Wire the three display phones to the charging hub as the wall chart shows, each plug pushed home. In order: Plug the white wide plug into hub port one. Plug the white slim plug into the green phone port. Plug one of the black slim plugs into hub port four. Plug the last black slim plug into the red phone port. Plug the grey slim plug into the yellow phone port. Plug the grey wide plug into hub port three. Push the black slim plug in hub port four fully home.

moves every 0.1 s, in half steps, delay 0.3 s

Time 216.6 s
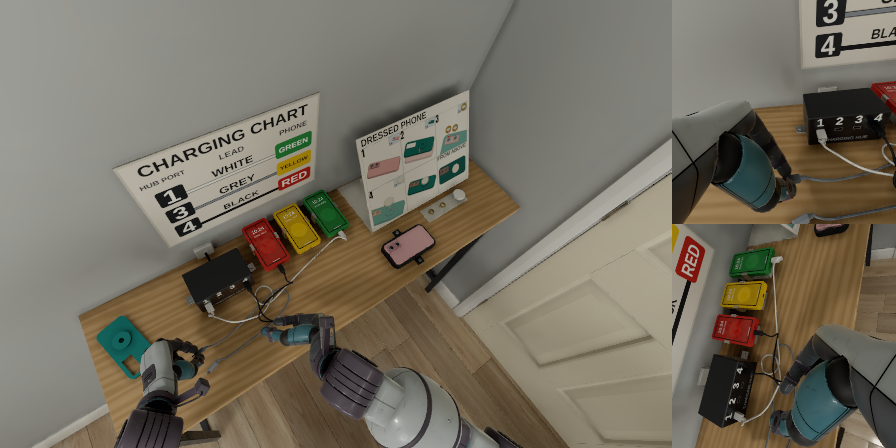C559 R489694296412544517545568557012t521536653i523581655m508554593e612713233 L443712286528590532573502431000t522455653i524430655m509445583e431672135

R495496486492500504500e507494513 L512486504512536497500
R494496488492500504500e507492518 L514486508514536498500
R494498488491500505500e507494513 L515490507514534498500
R494498488491500505500e504498505 L516494505516532499500
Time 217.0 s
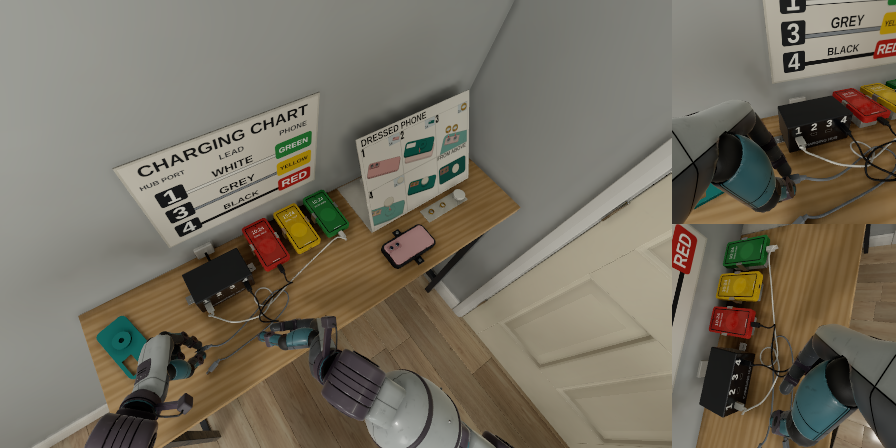C559 R488693293410542514542573554012t521536653i523581655m508554593e611714231 L445707287537588530553507415000t522454653i524430655m509444579e427666133

R495494486492500504500 L514492505518532499500
R494498485492498504500 L515490507518532499500
R494498485492498504500 L515492507518532499500
R494498488492500504500 L518492506521532499500
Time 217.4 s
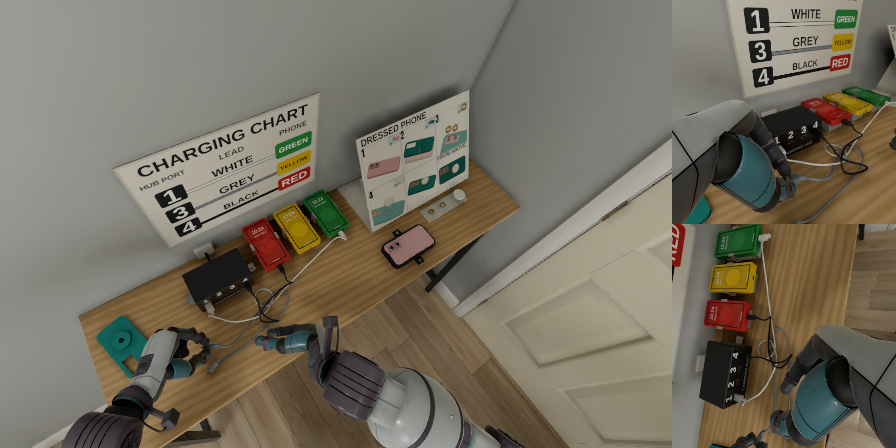C559 R487692290409539513540578549012t521536653i523581655m508554593e612713234 L449705288544585529530516406000t522454653i524430655m509444579e424662134

R494498488492500504500 L516492505521530499500
R493502490492500504500 L516492505523530500500
R493508492495500504500 L515492507523530500500
R491516495495500504500 L518494506524528498500e529540525
